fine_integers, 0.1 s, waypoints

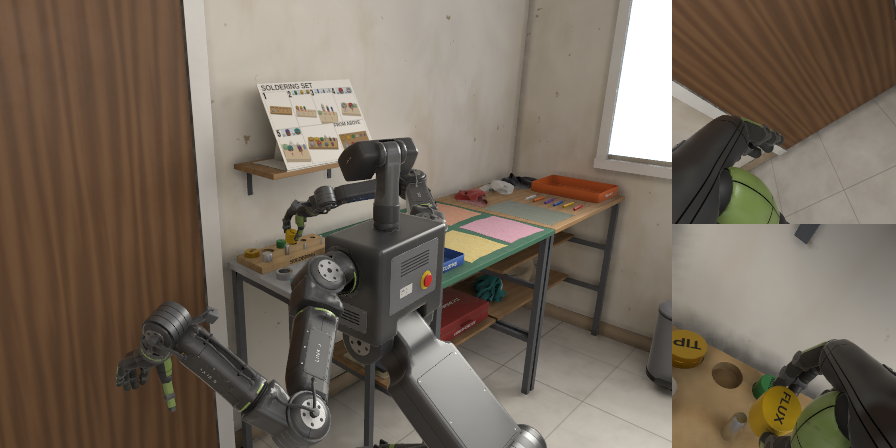R 582 -215 98, 29 4 -96, 95 -17 28, 38, tips 15 19 124, 24 72 125, 6 72 125, -10 43 56, -22 42 51. L 156 569 64, 0 0 -100, -100 0 0, 96, tips 15 12 123, 21 -106 124, 4 -106 125, -13 -107 122, -28 -104 102. Base. Camera -716 1004 711, 63 -71 -31, -75 -67 0
58233,-21497,9834,22590,19148,3654,3811,1499,1884,12416,2358,7221,12512,612,7169,12508,-1006,4293,5647,-2199,4211,5124,15569,56889,6449,22213,-22210,23,9600,1502,1196,12309,2112,-10563,12425,398,-10617,12531,-1256,-10691,12154,-2814,-10436,10223,0,0,0

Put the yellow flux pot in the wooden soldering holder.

60636,-19776,9719,22851,18378,3844,2372,1579,2730,12298,2296,6735,12427,609,6844,12426,-1021,4311,5630,-2136,4111,5210,15540,56864,6471,22210,-22211,13,9600,1500,1195,12310,2112,-10562,12425,398,-10616,12531,-1257,-10692,12153,-2815,-10435,10223,58,65,4
